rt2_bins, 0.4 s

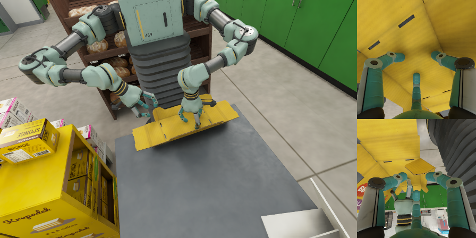R 407 -142 107, -2 50 -87, -83 47 29, 45, tips 0 -31 147, 26 15 147, -27 15 147. L 471 38 15, 2 0 -100, 100 1 2, 58, tips 0 42 145, 30 -18 144, -29 -17 144. Base. Camera 1012 -132 640, -67 13 -73, 29 95 -10

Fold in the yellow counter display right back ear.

0 186 122 119 128 128 128 175 128 128 128 128 128 128 128 128 128 128 128 128 128 128 128 123 128 128 128 128 128 128 128 128 128 128 128 128
